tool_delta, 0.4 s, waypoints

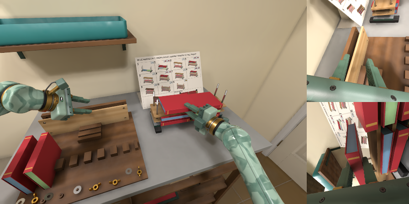R 148 368 443, -57 6 82, 1 100 -7, 22. L -271 337 416, 49 63 60, 33 50 -80, 38. Base. Head 18 37. Camera 511, 0 60 80, 100 0 0

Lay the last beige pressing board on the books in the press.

R500499500501500500480 L465471523486499503500 B500500500 E501500
